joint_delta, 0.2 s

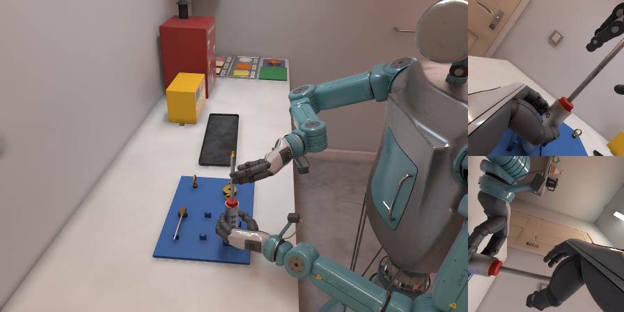R joints 69 26 -84 122 -12 -60 14, 518 32 233, 93 -1 -36, 13 95 29, 69, tips 15 4 125, 21 88 125, 4 87 126. L joints 15 20 -34 98 -2 -9 109, 536 38 93, 38 -92 -12, -93 -38 -1, 29, tips 15 -23 124, 21 -67 125, 5 -68 125. Torso joints 313. Base. Camera 501 717 728, 4 -84 -54, -100 -5 1

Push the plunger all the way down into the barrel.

R502445585495614376562508t500497500i500504500m500504500 L500500500500500500500485t502478494i499514496m499508497 B500500500
